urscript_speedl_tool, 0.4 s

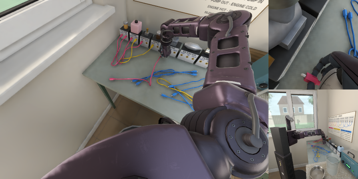R 185 486 535, -35 84 41, 68 53 -50, 3, tips 16 28 90, 17 49 91, 6 38 53, -8 36 47, -18 35 42. Base. Head -19 62. Camera 516, 0 88 47, 100 0 0

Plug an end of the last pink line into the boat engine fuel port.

speedl(in_tool([0.054, -0.006, 0.014, 0.03, -0.04, -0.12]), a=5)
rq_move(255)
set_thumb([0.000, 0.000, 0.000])
set_index([0.000, 0.000, 0.000])
set_middle([0.000, 0.000, 0.000])
set_ring([0.000, 0.000, 0.000])
set_little([0.000, 0.000, 0.000])
set_base([0.000, 0.000, 0.000])
set_head([0.00, 0.00])
